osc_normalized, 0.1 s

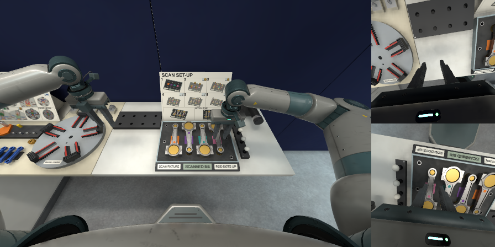R 480 -168 89, 0 0 -100, 0 100 0, 38. L 504 373 153, 0 0 -100, 0 -100 0, 46. Base. Head 0 50. Camera 132 2 602, 64 0 -77, 0 -100 0

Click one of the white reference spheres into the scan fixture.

[-0.039, -0.145, -0.004, 0.000, 0.000, 0.000, 0.40, 0.000, -0.003, 0.001, 0.000, 0.000, 0.000, 0.28, 0.000, 0.000, 0.000, 0.000, 0.000]
